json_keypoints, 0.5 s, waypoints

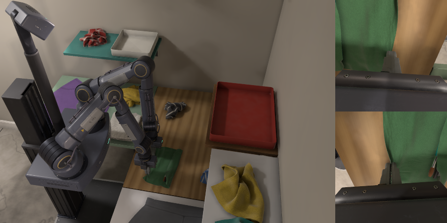R 389 4 763, 4 0 -100, 100 -6 4, 2. L 395 134 763, 3 0 -100, -100 6 -3, 0. Base. Camera 681 -927 2154, -13 70 -70, 99 16 -2
{"right": {"points": [384.2, 4.4, 882.9, 377.7, 4.5, 762.6, 399.6, 3.2, 763.4]}, "left": {"points": [390.8, 134.4, 883.1, 385.0, 134.5, 762.8, 404.9, 133.3, 763.5]}, "base": [0.0, 0.0, 0.000]}

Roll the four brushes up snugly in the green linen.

{"right": {"points": [384.2, 4.3, 880.3, 376.2, 4.4, 760.0, 400.0, 3.0, 760.8]}, "left": {"points": [395.0, 134.0, 887.7, 377.3, 135.4, 767.4, 416.9, 133.0, 768.1]}, "base": [0.2, 0.0, 0.000]}
